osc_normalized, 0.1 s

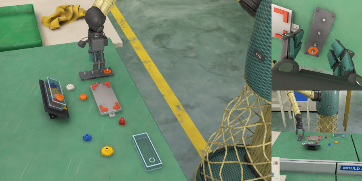R 746 -399 69, 0 -1 -100, -4 -100 1, 72. Base. Camera 1098 850 961, -32 -71 -63, -93 37 4

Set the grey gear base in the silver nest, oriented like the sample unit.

[0.004, -0.007, -0.045, 0.000, 0.000, 0.000, -0.28, 0.000, 0.000, 0.000]
